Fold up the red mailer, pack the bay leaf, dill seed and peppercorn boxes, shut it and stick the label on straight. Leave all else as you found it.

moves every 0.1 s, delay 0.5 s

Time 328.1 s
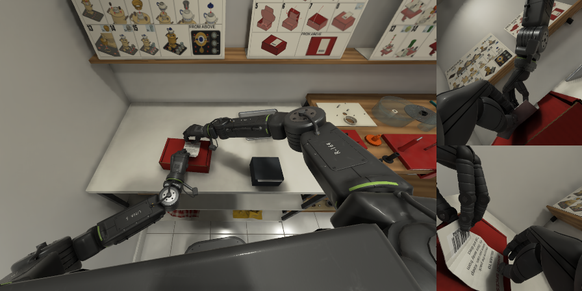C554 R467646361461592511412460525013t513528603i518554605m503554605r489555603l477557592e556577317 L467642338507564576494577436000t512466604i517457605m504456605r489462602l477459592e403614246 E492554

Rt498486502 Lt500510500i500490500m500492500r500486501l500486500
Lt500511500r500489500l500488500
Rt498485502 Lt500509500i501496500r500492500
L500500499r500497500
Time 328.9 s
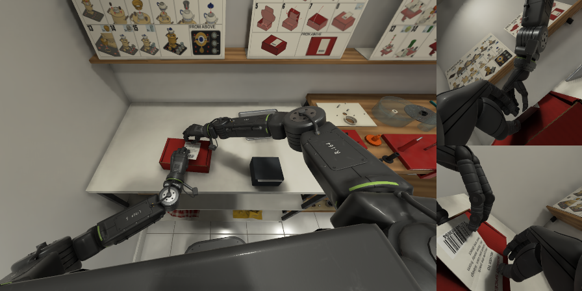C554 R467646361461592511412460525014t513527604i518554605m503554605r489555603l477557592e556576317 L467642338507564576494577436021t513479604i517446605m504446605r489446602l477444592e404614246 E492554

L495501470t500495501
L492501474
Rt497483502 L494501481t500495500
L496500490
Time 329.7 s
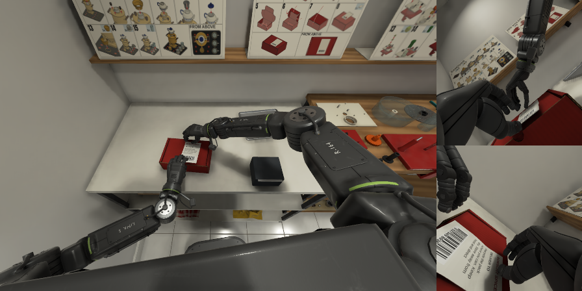C554 R467646361461592511412460525016t513525604i518554605m503554605r489555603l477557592e556576317 L465642327507564576494577436018t513477605i518446605m504446605r489445602l477443592e399612240 E492554

hold
Rt496482502
hold
hold
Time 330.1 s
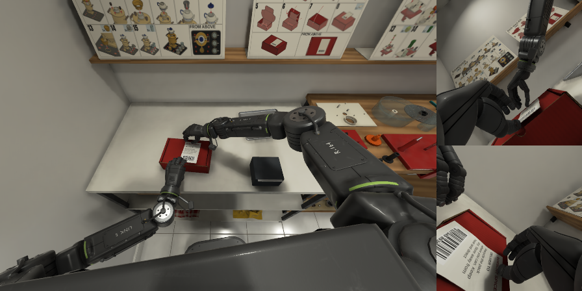C554 R467645361461592511412460525016t513525604i518554605m503554605r489555603l477557592e556576317 L465642326507564576494577436017t513476605i518446605m504446605r489445602l477443592e399611239 E492554

hold
L496498502497500501500t500503500i500497500m500497501r500497500l500497500
L491496503494501501500t500509500i500491500m500491501r500492500l500492500
L482491505488502502500t500514500i500486500m500486500r500489500l500488500
L475487507482503502500t500517500i500483500m500483500r500487500l500486500
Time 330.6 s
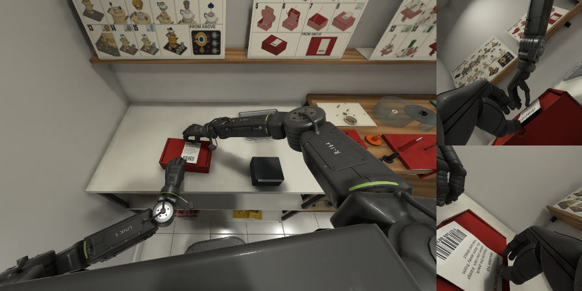C554 R467645361461592511412460525016t513525604i518554605m503554605r489555603l477557592e556576317 L465642326507564576494577436017t513476605i518446605m504446605r489445602l477443592e399611239 E492554

L470483509478504503500t500518500i500482500m500482500r500484500l500486498
L467482510476505503500t500519500i500482500m500482500r500483500l500487496
L469484514475505502500t500517498i500486499m500483499r500480500l500486494
L471488518474505500500i500492499m500489499
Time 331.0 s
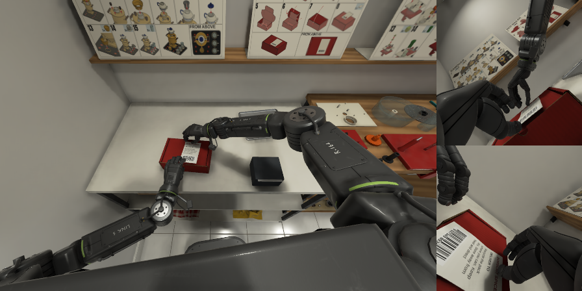C554 R467645361461592511412460525016t513525604i518554605m503554605r489555603l477557592e556576317 L462642327507568573493573432032t513483605i518438605m503438606r489438602l477436592e396609239 E492554

L475494525474504497500i500495499l500493497e483460529
L478499531474504495500e489464534
L480502536474503493500
L482504539475503492500
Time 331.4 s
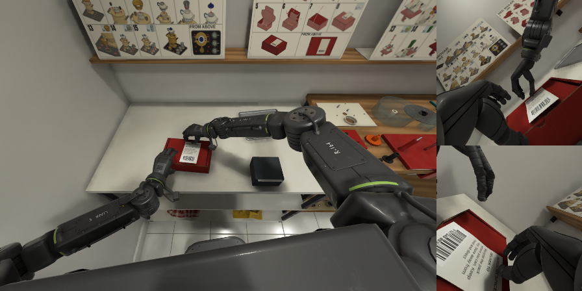C554 R467645361461592511412460525016t513525604i518554605m503554605r489555603l477557592e556576317 L453637330508583555488555417076t513505605i518416605m503416606r489418603l477419589e387598243 E492554

L482505539475503492500
L483506538476502492500
L486508532480502493500
L490511525485501495500
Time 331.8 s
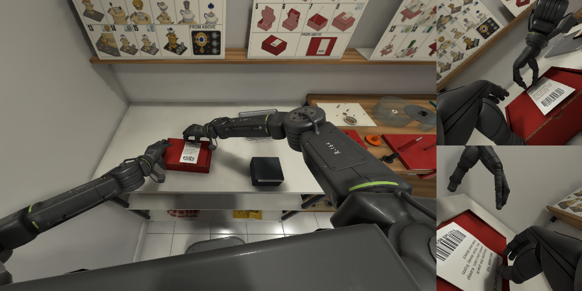C554 R467645361461592511412460525016t513525604i518554605m503554605r489555603l477557592e557576317 L445637337513595530485531406080t513510603i518411604m503410605r489410603l477413586e382587253 E492554

L495512516491501496500
L498512508495500498500
hold
hold
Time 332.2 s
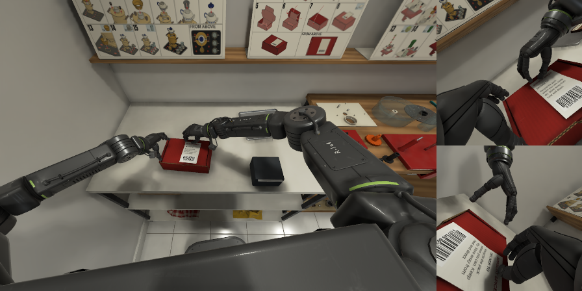C554 R467645361461592511412460525016t513525604i518554605m503554605r489555603l477557592e557576317 L440640348521598504484508402080t513510603i518411604m503410605r489410603l477413586e384579265 E492554

Rt497483502 L501502500
hold
hold
hold
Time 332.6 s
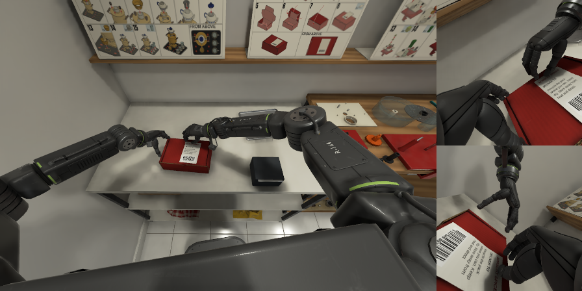C554 R467645361461592511412460525016t513525604i518554605m503554605r489555603l477557592e557576317 L439643352524597496483500401080t513510603i518411604m503410605r489410603l477413586e387579269 E492554

hold
hold
hold
Rt496483501
hold
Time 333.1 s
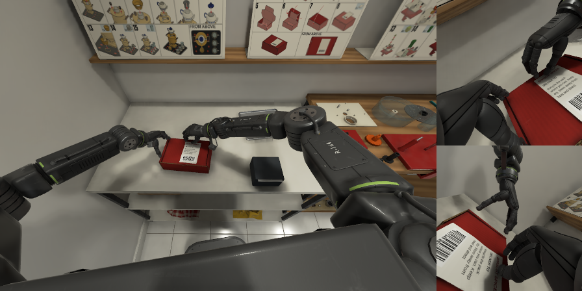C554 R467645361461592511412460525016t513525605i518554605m503554605r489555603l477557592e557576317 L439644352524597496484500401080t513510603i518411604m503410605r489410603l477413586e387579269 E492554

hold
hold
hold
hold
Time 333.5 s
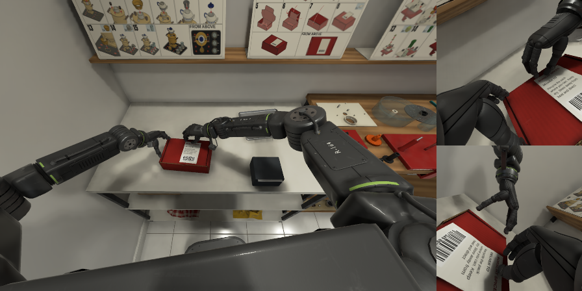C554 R467645361461592511412460525016t513525605i518554605m503554605r489555603l477557592e557576317 L439644352524597496484500401080t513510603i518411604m503410605r489410603l477413586e387579269 E492554

hold
hold
hold
hold
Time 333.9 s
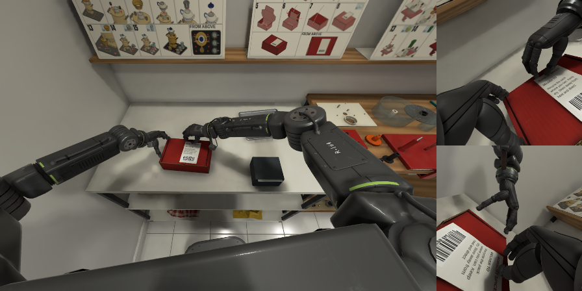C554 R467645361461592511412460525016t513525604i518554605m503554605r489555603l477557592e557576317 L439644352524597496484500401080t513510603i518411604m503410605r489410603l477413586e387579269 E492554

hold
hold
Rt497482500
hold
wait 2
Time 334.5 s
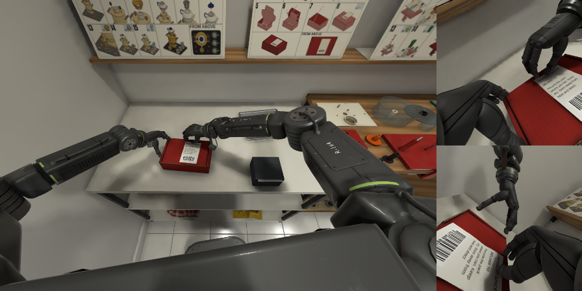C554 R467645361461592511412460525016t513525604i518554605m503554605r489555603l477557592e557576317 L439644352524597496484500401080t513510603i518411604m503410605r489410603l477413586e387579269 E492554

Rt497483502
hold
Rt497484503
hold
Rt497485503
